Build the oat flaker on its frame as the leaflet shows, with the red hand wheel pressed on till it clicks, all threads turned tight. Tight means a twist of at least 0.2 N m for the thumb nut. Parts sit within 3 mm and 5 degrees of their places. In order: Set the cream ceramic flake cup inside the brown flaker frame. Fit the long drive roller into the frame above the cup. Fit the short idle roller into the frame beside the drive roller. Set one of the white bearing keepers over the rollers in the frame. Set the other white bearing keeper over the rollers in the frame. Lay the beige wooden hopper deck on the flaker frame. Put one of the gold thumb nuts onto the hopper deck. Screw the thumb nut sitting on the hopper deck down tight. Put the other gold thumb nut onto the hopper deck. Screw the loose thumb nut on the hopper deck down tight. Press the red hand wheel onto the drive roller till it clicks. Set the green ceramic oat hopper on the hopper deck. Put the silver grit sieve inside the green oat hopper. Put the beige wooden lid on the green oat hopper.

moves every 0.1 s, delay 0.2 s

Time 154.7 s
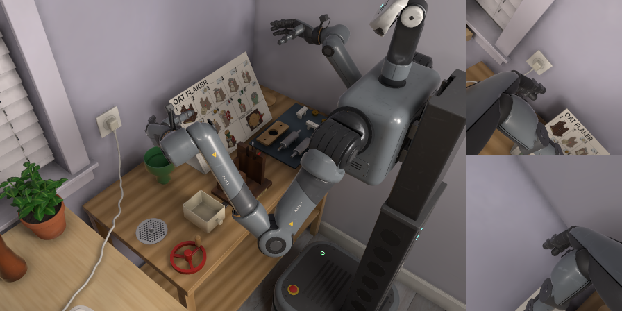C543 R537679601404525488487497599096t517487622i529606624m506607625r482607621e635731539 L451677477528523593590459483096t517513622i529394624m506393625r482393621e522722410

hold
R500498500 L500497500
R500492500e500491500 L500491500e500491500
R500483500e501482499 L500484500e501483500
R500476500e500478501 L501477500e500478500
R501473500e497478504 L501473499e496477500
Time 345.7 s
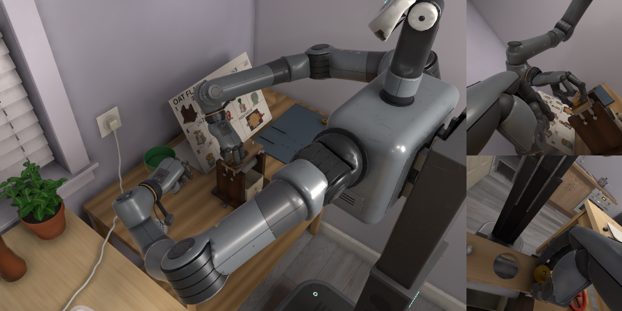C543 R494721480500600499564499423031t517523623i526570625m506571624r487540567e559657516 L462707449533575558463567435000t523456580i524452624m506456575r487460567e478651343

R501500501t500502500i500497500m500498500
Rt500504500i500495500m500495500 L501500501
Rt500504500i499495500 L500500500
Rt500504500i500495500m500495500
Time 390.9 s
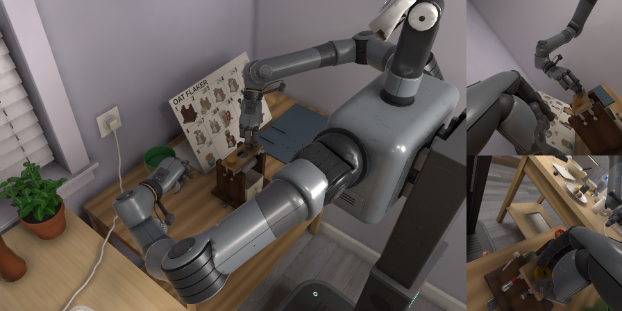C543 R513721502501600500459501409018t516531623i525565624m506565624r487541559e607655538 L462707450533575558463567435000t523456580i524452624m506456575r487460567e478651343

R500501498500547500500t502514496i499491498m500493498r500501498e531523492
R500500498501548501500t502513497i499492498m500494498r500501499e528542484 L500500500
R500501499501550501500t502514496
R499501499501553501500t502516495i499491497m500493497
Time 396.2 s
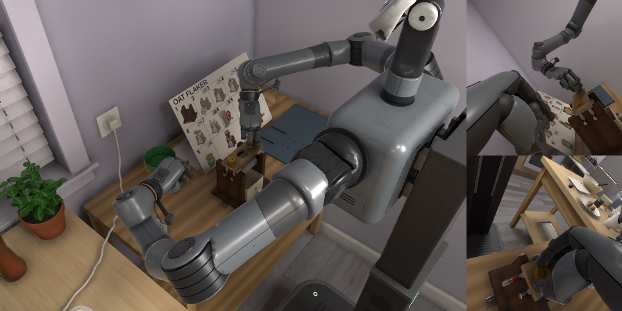C543 R513721502501600500476501403017t516531622i525564624m506565624r487540561e601657537 L462707450533575558463567435000t523456580i524452624m506456575r487460567e478651343

R500501499500547501500t504525490i499486496m500486495r500501498
R500501499500545501500t504522492i499488496m500488495r500501498e531512495
R500501499500545500500t503520493i499489497m500490496
R500501499500547500500t503517494i499491497m500491496r500501499e519532487
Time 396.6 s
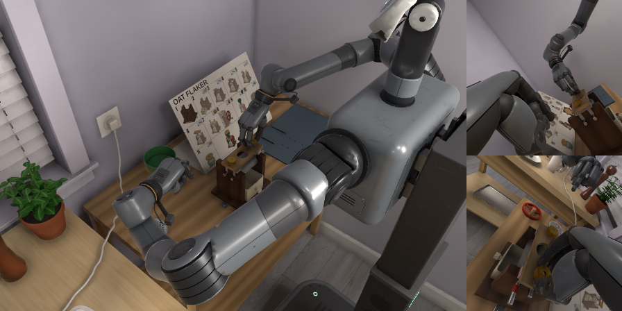C543 R513721501502600500418501443017t516531623i525564624m506565624r487541558e616657538 L462707449533574558463567435000t523456580i524452624m506456575r487460567e478651343

R499501499501550500500t503516495m500492497
R499501499501552500500r500502499
R499501499501554500500t503521493i499489497m500489496
R499501500501555500500t503526490i499487496m500487495
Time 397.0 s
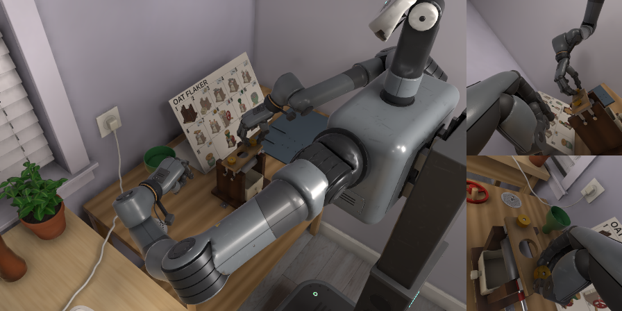C543 R513721501502600500401502513018t517530623i525564624m506565624r486542557e621672531 L462707450533575558463567435000t523456580i524452624m506456575r487460567e478651343

R499501500501556500500t504527489i499486496e463534476
R499500500501547499500
R499500500501526499500t504526490i499487496
R500500500501508499500t504524491i499488496m500488495
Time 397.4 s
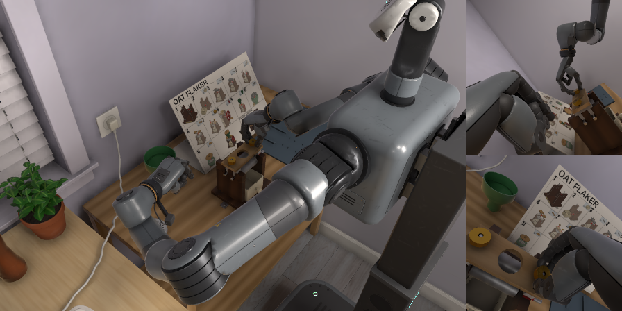C543 R512721501501600499438502579017t516530623i525564624m506564624r486543556e608687521 L462707449533575558463567435000t523456580i524452624m506456575r487460567e478651343

Rt504522492i499490497m500490496
Rt503519493i499491497m500491496
Rt502512497i500494499m500494498
Rt500502500i500499500m500499500
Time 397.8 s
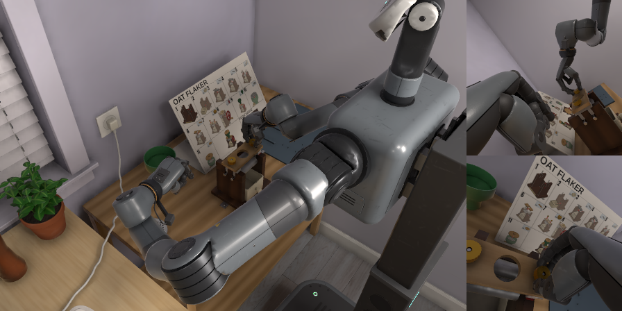C543 R512721501502600500444501583018t517530623i525564624m506564624r486543556e606688520 L462707450533575558463567435000t523456580i524452624m506456575r487460567e478651343

Rt500499500i500501500m500501500
Rt500499500i500501500m500501500
Rt500499500i500502500m500502500
Rt500498500i500502500m500503500
Rt500496500i500504500m500504500
hold
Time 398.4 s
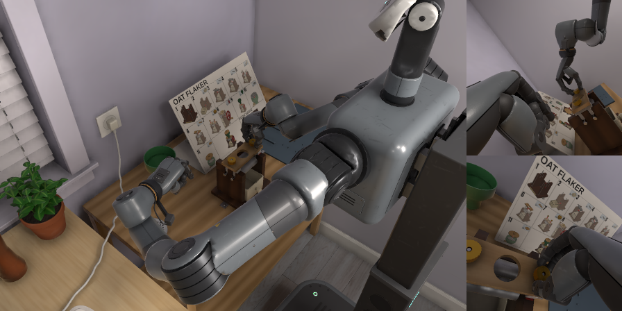C543 R512721501502600500444501583024t516527623i525567625m506567624r486543556e606688520 L462707450533575558463567435000t523456580i524452624m506456575r487460567e478651343

Rr500498504
Rr500499505
Rr500499505
Rr500499506
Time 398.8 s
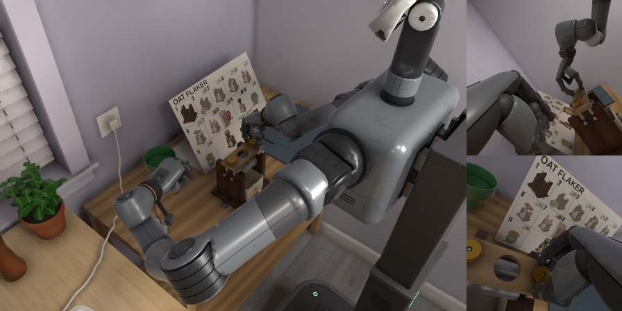C543 R512721501502600500444501583030t516524623i526570625m506570624r487542559e606688520 L462707450533575558463567435000t523456580i524452624m506456575r487460567e478651343

R500500500500492500500e506493508
R501500501500471500500r500499504
R501500501500453500500
R502499501499446500500
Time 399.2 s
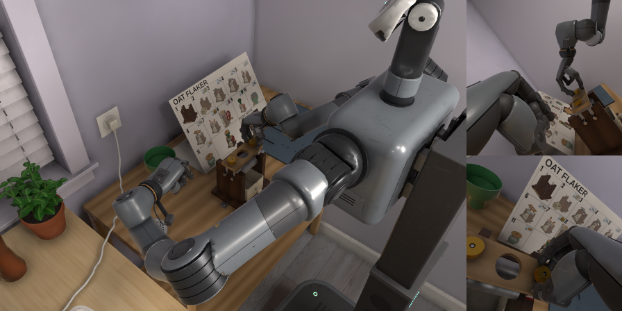C543 R512722501502600500429502571030t516524623i526570625m506570624r487541565e610685524 L462707449533574558463567435000t523456580i524452624m506456575r487460567e478651343

R502499501499445500500e526456524
R501499500499446501500
R500499500498448500500
R499499501498451500500
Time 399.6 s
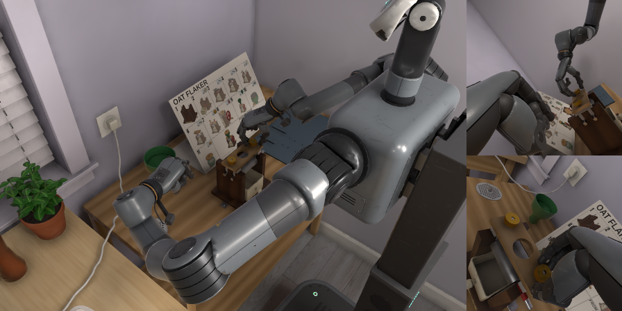C543 R513722501502600501400502498030t516524623i526570625m506570624r487540566e621667533 L462707450533575558463567435000t523456580i524452624m506456575r487460567e478651343

R499499503499453500500
R500499503499454501500
R500498501499455500500
R499498500499452500500
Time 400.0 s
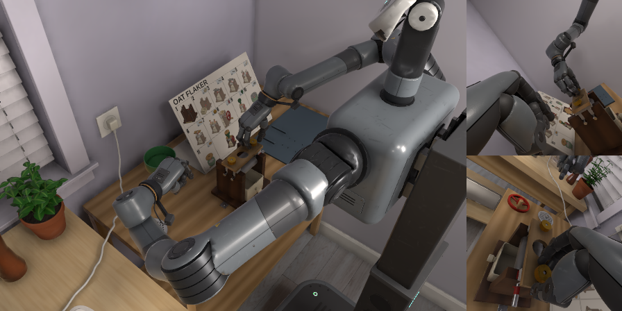C543 R513722502501600501426502433030t516524623i526570625m506570624r487540566e613653539 L462707450533575558463567435000t523456580i524452624m506456575r487460567e478651343

R499498499499448500500
R499499499499445500500
R499499500499445499500
R498499500499445499500t501504500i499494500m500495500
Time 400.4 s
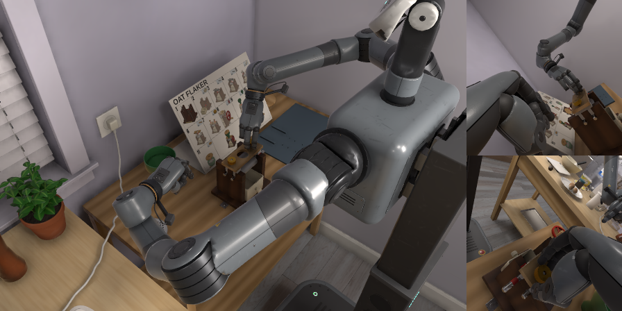C543 R513722502500600500492500400030t516524623i526570625m506570624r487540566e597655537 L462707450533575558463567435000t523456580i524452624m506456575r487460567e478651343

R499499500500444499500
R500499500500454499500m500495500e463495485
R500499500501477499500t500503501i500500499m500497500
R500499501501494500500m500501500
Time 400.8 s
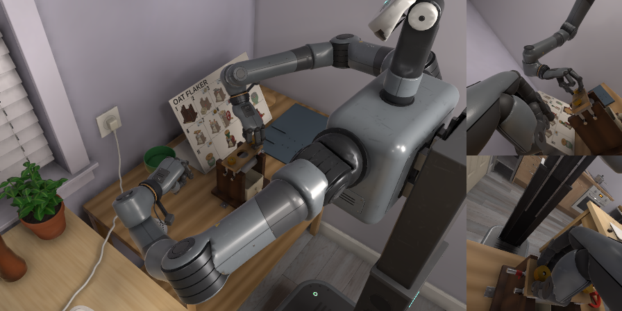C543 R512721502500600498564498423022t517527623i525566625m506566625r487540566e578655531 L462707449533575558463567435000t523456580i524452624m506456575r487460567e478651343

R501500501500499500500t500505499i500494499m500497499
R501500501500510500500t502522492i499485496m500488495r500500498
R501500500500532500500t503527489i499483495m500485493r500500497 L500500501
R501500500500549500500m500486494
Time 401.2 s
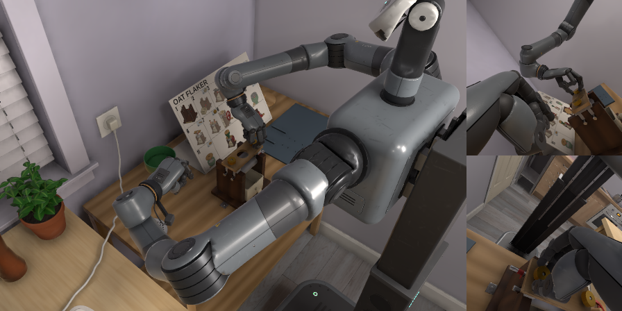C543 R512721502501600499564499423019t516529623i525564624m506565624r487540566e578655531 L462707450533575558463567435000t523456580i524452624m506456575r487460567e478651343

R501500500500554500500i499484495r500500497e545500516
R501500500500555500500m500486494r500500497
R500500499500555500500t504524491i499485495m500486495 L500500499
R500500499501553500500t504520493i499487496m500489496r500500497
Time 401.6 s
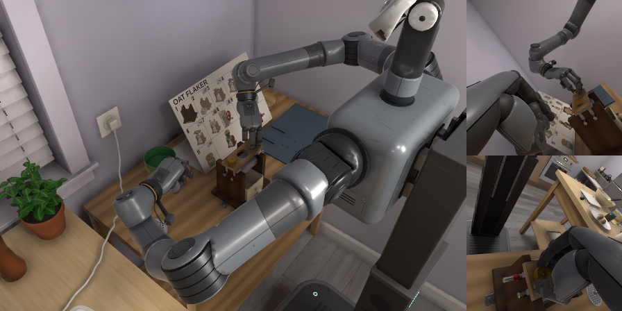C543 R513721502501600500492500400017t516530623i525564625m506564624r487541562e596656537 L462707450533575558463567435000t523456580i524452624m506456575r487460567e478651343

R500500500501549500500t504517495i499489497m500491497e538490505
R500501500500547501500t503514496i499491497m500492497r500501497
R501501499500546501500t502511497i499492498m500494498e533520493
R501501499501547501500t501509498i499493499m500495499r500501498e529541485
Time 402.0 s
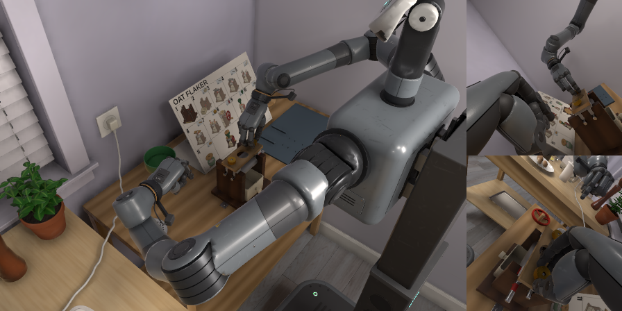C543 R513722501502600500426502433018t517529623i525564625m506564624r487541559e613653539 L462707449533574558463567435000t523456580i524452624m506456575r487460567e478651343

R501501500501550500500r500501499
R501501500501553500500t502510497m500494498r500501499
R500501500501555500500t502508498i499494498m500495498
R500501500501556500500t502505499i500495499m500496499
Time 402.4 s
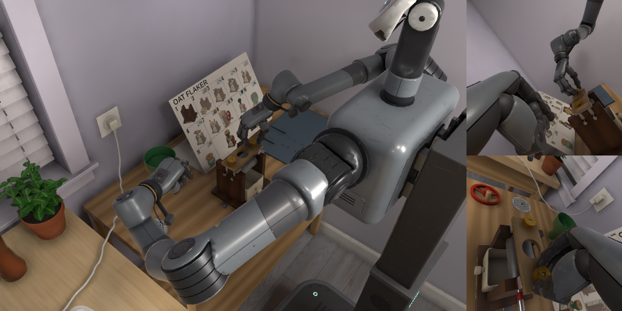C543 R512721501502600499400502501019t516529623i525564625m506565625r487542557e621670532 L462707450533575558463567435000t523456580i524452624m506456575r487460567e478651343

R500501500502555500500t502504499i500496499r500500501
R500501500502555499500t502506499m500496499e461532475
R500501500501539499500t501505499m500497499
R500501499501517499500r500500501
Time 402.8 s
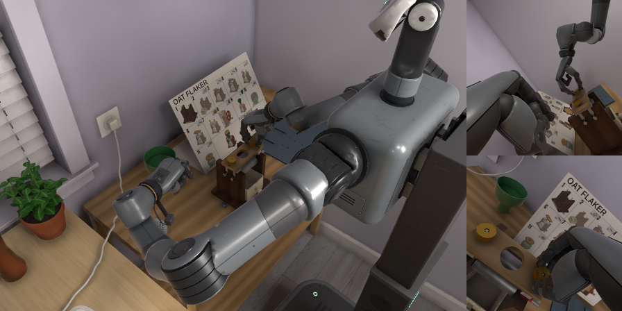C543 R512721501501600499433502574020t517528623i525564625m506564625r486542557e610687521 L462707450533575558463567435000t523456580i524452624m506456575r487460567e478651343

hold
Ri500497499r500499501
hold
Rt501502500i500499500m500499500
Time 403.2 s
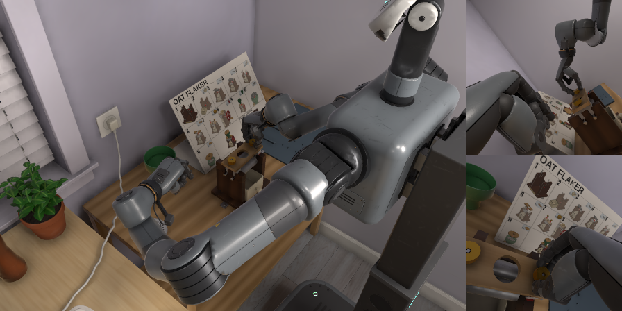C543 R512721501502600499444501583020t517528624i525564625m506564625r487542558e606689519 L462707450533575558463567435000t523456580i524452624m506456575r487460567e478651343

Rt500499500i500500501m500501500r500501499
Ri500501500m500501500
Rt500498500i500501500m500502500
Rt500497500i500502499m500502500
Rt500496500i500504500m500504500
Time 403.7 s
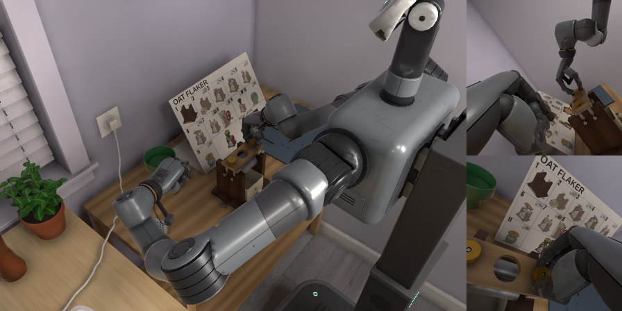C543 R512722501502600500444502583023t517526624i525566626m506566625r486543558e606689519 L462707450533575558463567435000t523456580i524452624m506456575r487460567e478651343

Ri501507499m500504500r500498504
Rt500499500i500504500r500499505
Rm500501499r500499505
Ri500499500r500499505
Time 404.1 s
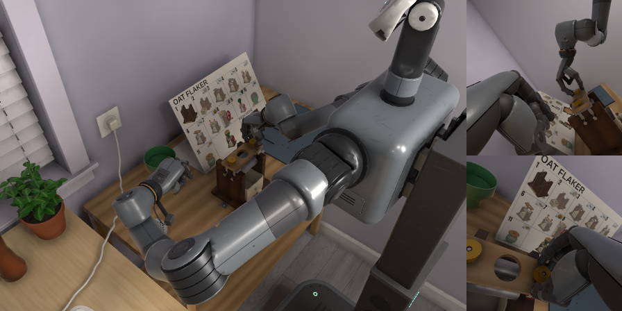C543 R512722501502600500444502583031t517523624i526571625m506570625r487541561e606689519 L462707450533575558463567435000t523456580i524452624m506456575r487460567e478651343

Rr500499504
R500499500500499500500
R500500500500483500500
R501500500500462500500r500500501e529475523
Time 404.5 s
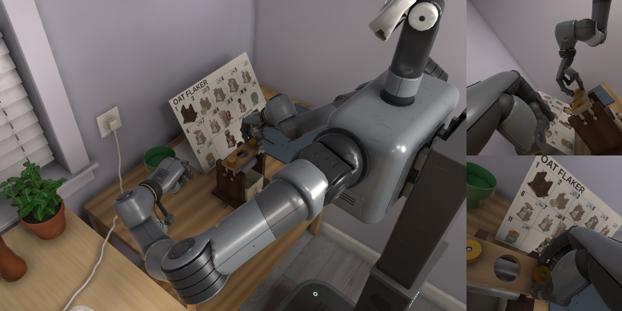C543 R512722501502600500444502583031t517523624i526571625m506570624r487540566e606689519 L462707450533575558463567435000t523456580i524452624m506456575r487460567e478651343

R503500501500449500500 L501499501
R503499501499445500500
R502500501498445500500
R501499500498445501500
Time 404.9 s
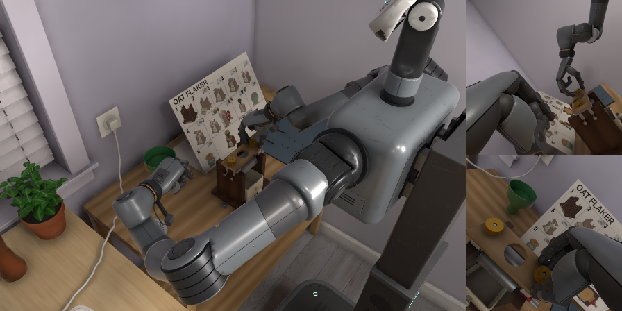C543 R513722501503600501404503529031t517523624i526571625m506570624r487540567e619676529 L462707450533575558463567435000t523456580i524452624m506456575r487460567e478651343

R500499500499447501500 L499501499
R499499502499452500500
R500499503499454500500
R500499502499453500500
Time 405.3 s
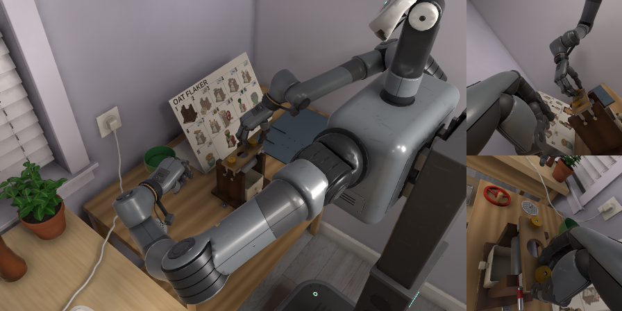C543 R513722501502600501411502454031t517523624i526570625m506570624r487540567e618659537 L462707450533575558463567435000t523456580i524452624m506456575r487460567e478651343

R500499501499452500500
R499499500498449500500
R499499500498446500500
R499498500499444500500
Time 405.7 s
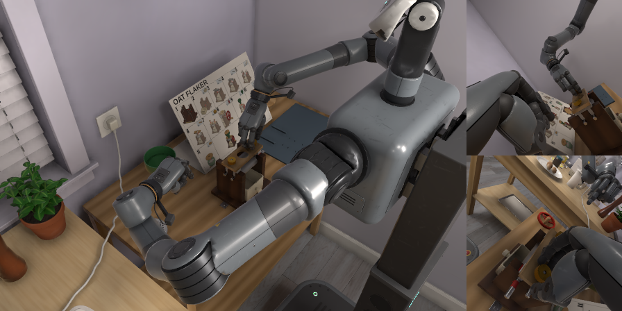C543 R513722502501600500464501407031t517523624i526570625m506570624r487540567e604656538 L462707450533575558463567435000t523456580i524452624m506456575r487460567e478651343

R499499500500444499500t500503500i500496500m500498500
R499499500500445499500t500505500i499494500m500496500
R499499500500449499500t500505500i499494500m500496500e458494484
R500499500500467500500t500504500m500496500
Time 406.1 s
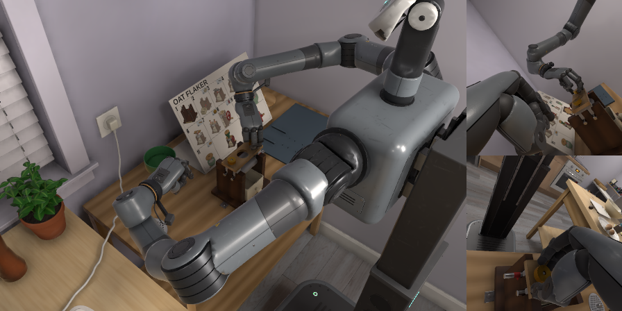C543 R512721502500600499544499410026t517525624i525567625m506568624r487540567e583657533 L462707450533575558463567435000t523456580i524452624m506456575r487460567e478651343

Rt500504499i500496499m500499500
Rt502518494i499489496m500493497r500500498 L501499501
R501500501501504499500t502525491i499485495m500490496r500500497
R501500501501523499500t502522492i499487496m500491496
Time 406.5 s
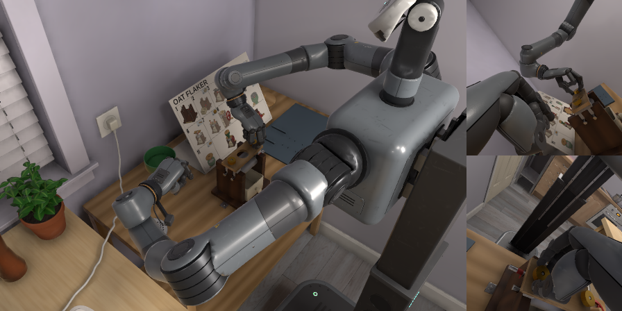C543 R512721502500600499568499427020t517529623i525565625m506565624r487540566e577656530 L462707449533575558463567435000t523456580i524452624m506456575r487460567e478651343

R502500500500543500500t503524491i499486495m500490496r500500497
R502500499500553501500t504521492m500491496r500500497e545501517
R502500499500555500500t504519493i499488496r500500497
R501500499500554500500t505521492r500500497
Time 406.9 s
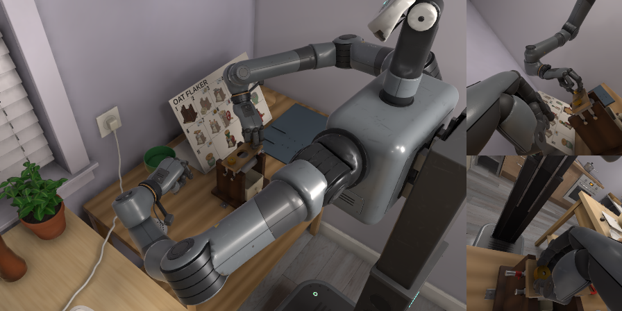C543 R512722502501600500520500402018t515530623i525564624m506565623r487540562e589657535 L462707450533574558463567435000t523456580i524452624m506456575r487460567e478651343

R500500499500554500500t505524491i499487496m500490496r500500497
R500500499500551501500t506527489i499485495m500488495 L500500499
R501500499501548501500r500501498
R500500499500546500500e531505498
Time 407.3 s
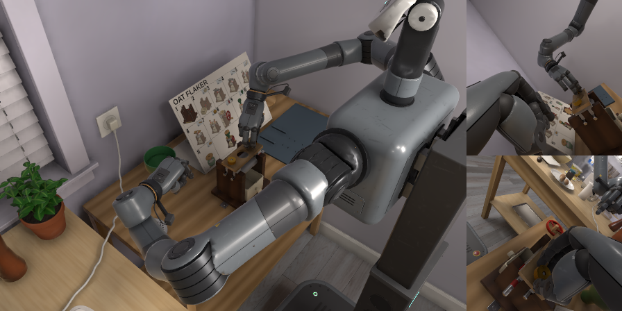C543 R513722502501600500444501417018t516530622i525564624m506564623r487540559e609656538 L462707450533574558463567435000t523456580i524452624m506456575r487460567e478651343

R500501499500545500500i499484494r500501499e526520492
R500500498501546500500t505526490i499485495m500489496r500501499
R500500498501550500500t504525491m500490496r500501499
R499500499501554501500
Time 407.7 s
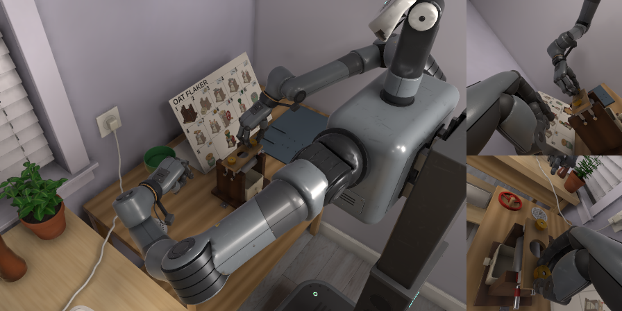C543 R513722501502600500404502471017t516531622i525564624m506564623r487542557e620662536 L462707450533575558463567435000t523456580i524452624m506456575r487460567e478651343

R499500499501555501500t505522492i499487496m500491497r500501499
R499500499501556500500t505521493
R498500500501556499500t505520493i499488496m500492497e463538475
R498500500502549499500t504520493e461525480
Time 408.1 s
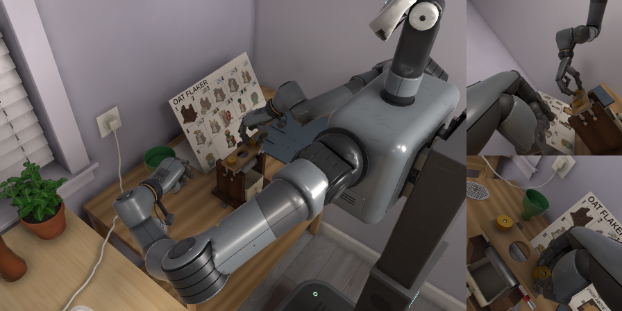C543 R512722501502600499413502550018t517530623i525565624m506565624r486543556e616681526 L462707450533575558463567435000t523456580i524452624m506456575r487460567e478651343

R499500500502528499500
R500500500501509499500t504521493
Rt504523492i499487496m500491496
R500500500
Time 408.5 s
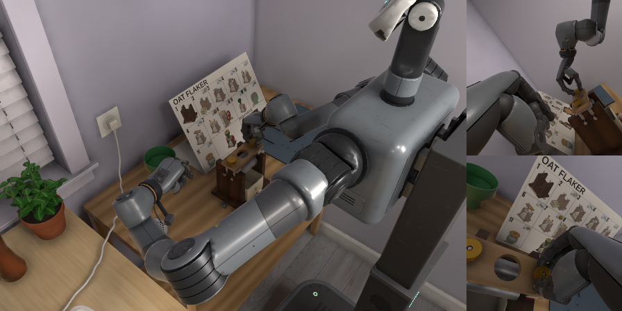C543 R512722501502600500444501583018t517530623i525564624m506564623r486543556e606687520 L462707449533575558463567435000t523456580i524452624m506456575r487460567e478651343

Rt503514496i499492498m500495498
Rt501503500i500498500m500499500
Rt500499500i500501500m500501500
Rt500499500i500501500m500501500
R500500500t500499500i500502500m500502500
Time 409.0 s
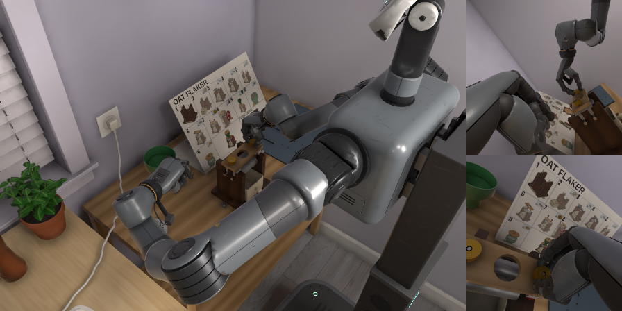C543 R512722501502600500444501583021t516528623i525566625m506566624r486543556e606687520 L462707450533575558463567435000t523456580i524452624m506456575r487460567e478651343

Rt500498500i500502500m500502500
Rt501497500i500503500m500504500
Rm500502500
Rt500497500i500502500r500498504
Rt500498500m500500501r500499505
Ri500501500m500501501r500500506
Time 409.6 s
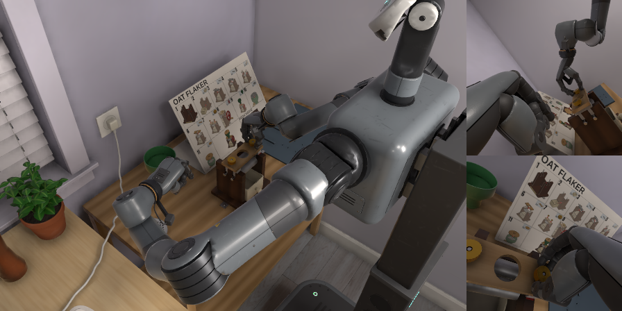C543 R512722501502600500444502583028t517525623i526569625m506569624r486543556e606687520 L462707450533575558463567435000t523456580i524452624m506456575r487460567e478651343

Rr500499506
R501500500500494500500
R501500500500473501500r500499504
R501500500499454501500e534469526
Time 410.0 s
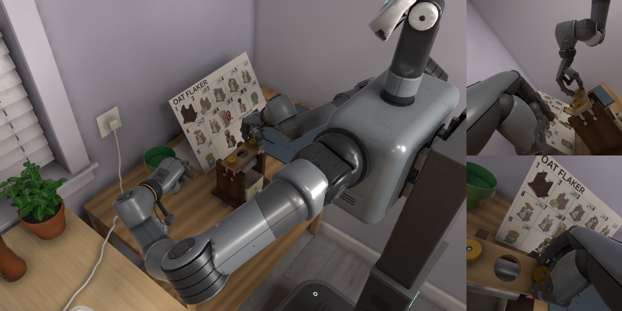C543 R512722501502600500443502582030t517523623i526570625m506570625r487541564e607687521 L462707450533575558463567435000t523456580i524452624m506456575r487460567e478651343

R502500501499447500500
R502499501499445500500
R501499500499444500500
R500499500499446500500
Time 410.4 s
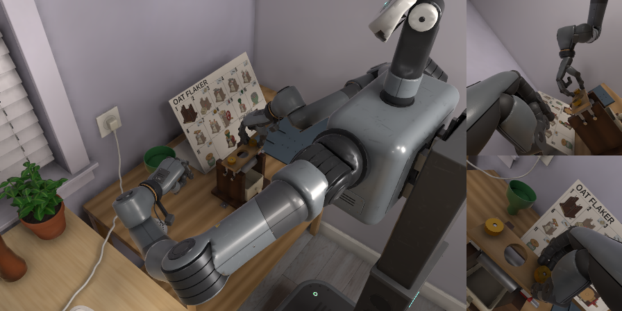C543 R513722501502600500405502530030t517523623i526570625m506570625r487541567e619672531 L462707450533575558463567435000t523456580i524452624m506456575r487460567e478651343

R500499501499451501500
R500499502499454501500
R500499502499456500500 L500500500
R500499501499455499500
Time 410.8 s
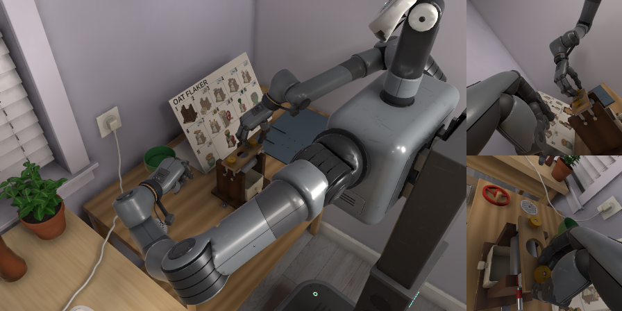C543 R513722501501600501411502455030t517523623i526570625m506570625r487541567e616655538 L462707450533575558463567435000t523456580i524452624m506456575r487460567e478651343

R499499500499452499500
R499498499498448500500
R499499499499446500500
R499499500499445499500
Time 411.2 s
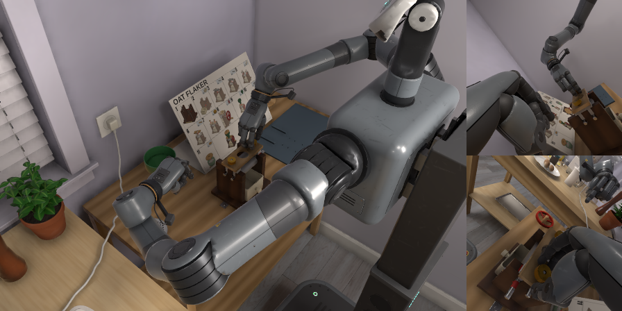C543 R513722502501600501461501408030t517523623i526570625m506570625r487541567e602654538 L462707450533575558463567435000t523456580i524452624m506456575r487460567e478651343

R499499500500445499500e449500485
R499499500500445499500
R500500500500453499500
R501500500500474499500
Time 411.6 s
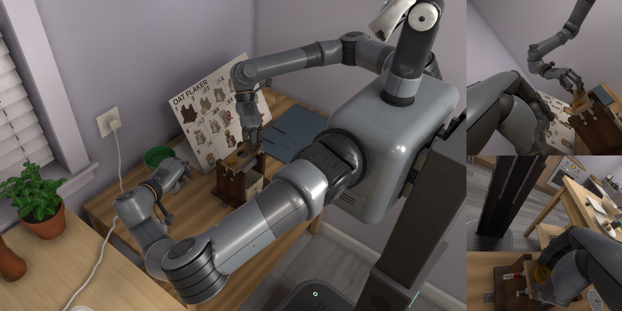C543 R512721502500600499540499408030t517523623i526570625m506570625r487541567e582655532 L462707450533575558463567435000t523456580i524452624m506456575r487460567e478651343

hold
hold
Rt500504501i500495500m500495500
hold
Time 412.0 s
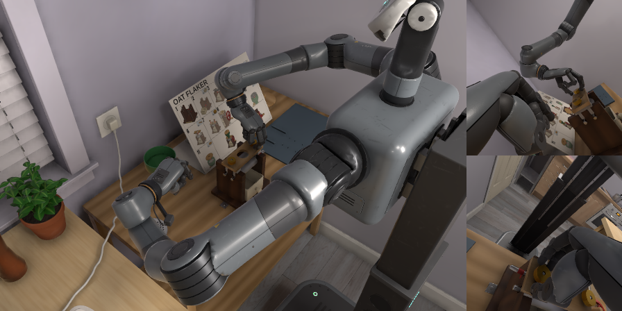C543 R512721502501600499568499426030t517523623i526570625m506570625r487541567e577655530 L462707449533575558463567435000t523456580i524452624m506456575r487460567e478651343

R499500499t500504500i499494500m500495500 L500500500
Rt500505500i500496500m500500499 L500500500
R499500500500499500500t501510497i500495498m500494498r500500499 L500500500
Rt503527490i499486495m500486494r500500497
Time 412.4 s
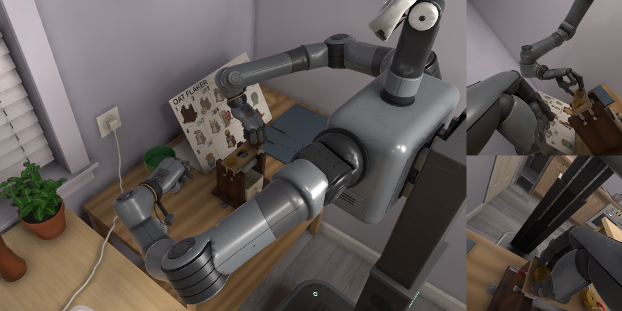C543 R512721502501600499568499426022t517527624i525565625m506567625r487541567e577655530 L462707450533575558463567435000t523456580i524452624m506456575r487460567e478651343

Rt504536483i498481492m500481491
Rt504533485m500482492r500500497
R500499499500506500500t504535483i498480492m500479491r500500497
R500499499500519500500t505537481i498479492m500478490r500500497e513498507
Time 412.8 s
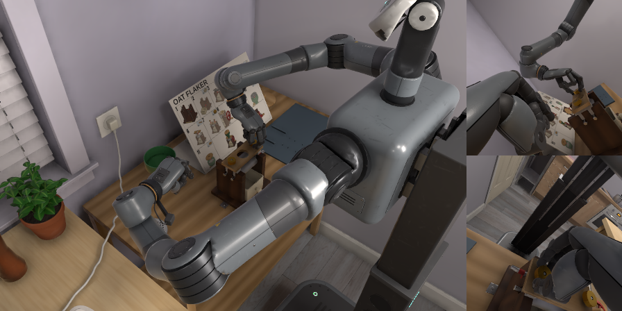C543 R512722502501600499568499427017t517531623i525564624m506566624r487541564e577655530 L462707450533575558463567435000t523456580i524452624m506456575r487460567e478651343

R500499499500531500500t504535483i498481493m500480491r500500497
R500499499500535501500t504532486i499482494m500482493r500500497
R500499499500535501500t503528489i499485495m500484494
R500499498500535500500t503524491i499487496m500486495r500501497e530499510
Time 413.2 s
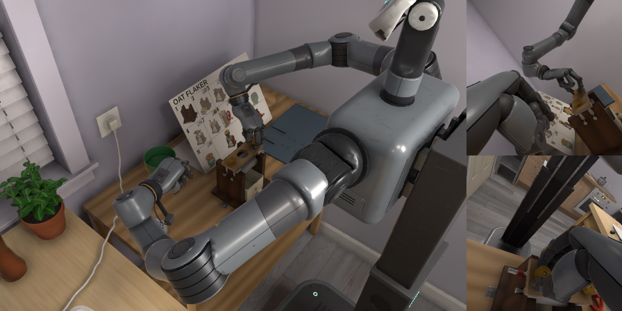C543 R513722502501600499541499409017t517531623i525564624m506566624r487541560e585656534 L462707450533575558463567435000t523456580i524452624m506456575r487460567e478651343

R499500498500536500500t502519493i499489496m500488495
R499500499500536500500t502516495i499491498m500490497
R500499499500535500500t503514496i499493498m500492497r500501499
R499499500500535500500t504517495i499492498m500491497e528493505
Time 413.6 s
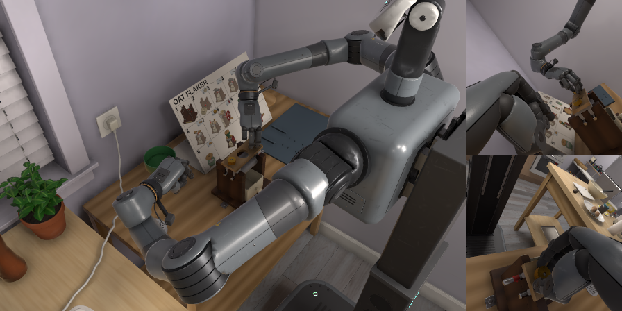C543 R513722502501600500489500401018t515530623i525563624m506565624r487542557e599655537 L462707450533575558463567435000t523456580i524452624m506456575r487460567e478651343

R499500500500535500500
R499500500501535501500t505518494m500491496
R500500500501536501500t506519494i499491497m500490496
R500500500500536500500 L500500501
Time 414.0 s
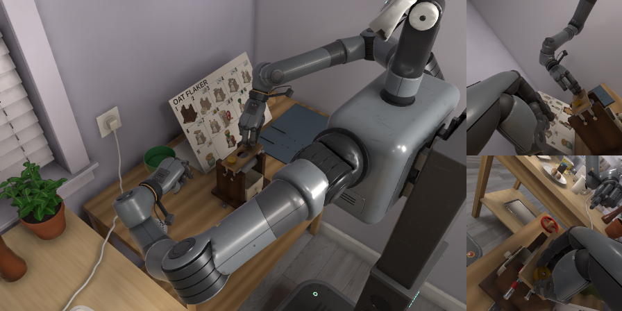C543 R513722501501600500441501419018t514529623i525563625m506565625r486543556e610653539 L462707449533575558463567435000t523456580i524452624m506456575r487460567e478651343

R500500500500536500500t507522493i499490497m500489496
R499500500500536500500t508523492i499489496m500488495
R499500501500536501500t508524492
R499500503501537501500t505522492i499492497m500486494
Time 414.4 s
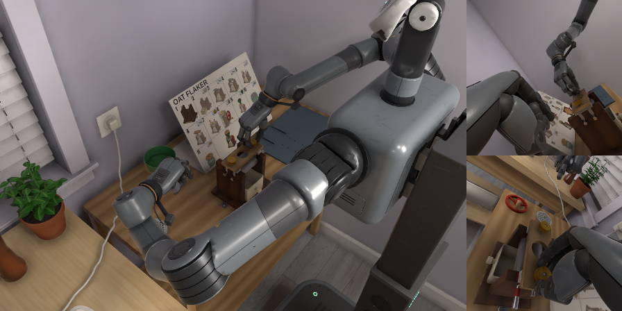C543 R513722500502600500408502460017t515530623i525562624m506566625r486543556e618656538 L462707450533575558463567435000t523456580i524452624m506456575r487460567e478651343

R499500504501537500500t504523492m500484494
R498500506501537500500t501520492m500483493
R499500507501531500500t499517493i500494498m500481492e492522491
R501500508501518500500t498515495i500497500m500482493
